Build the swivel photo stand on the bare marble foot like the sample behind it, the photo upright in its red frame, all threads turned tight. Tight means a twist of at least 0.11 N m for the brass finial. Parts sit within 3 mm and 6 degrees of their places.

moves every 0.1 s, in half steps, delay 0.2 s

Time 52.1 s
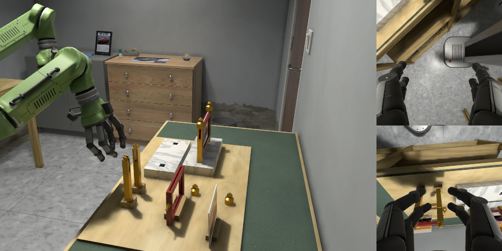C522 R449601454536593494523497597041t518468647i518525647m482525647r482475647e381567401 L391579513517595475417500444126t518574647i518426647m482426647r482574647e323548486

Rt500499500i500499500m500499500r500501500
Rt500502500i500499500m500499500r500501500
Rt500511498i500491497m500491497r500509497
Rt500502501i500502501m500502501r500498501
Rt500499500
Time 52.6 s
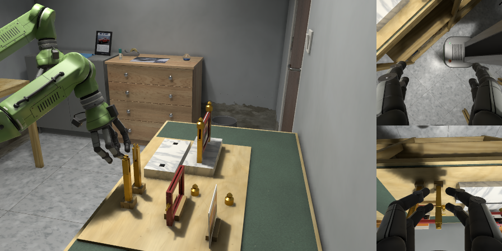C522 R453603453538592491521500598030t518474646i518520646m482520646r482480646e382568402 L391579513517595475417500444126t518574647i518426647m482426647r482574647e323548486

Rt500496501
hold
hold
hold
R515504494
R531512486
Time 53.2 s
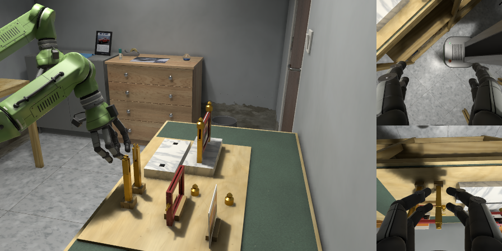C522 R453603453538592492521500598029t518477646i518522647m482522647r482478647e382568402 L391579513517595475417500444126t518574647i518426647m482426647r482574647e323548486

R543520483
R548524485
R549526487
R545524489t500502500i500498500m500498500r500502500
R535518491i500495499m500495499r500505499
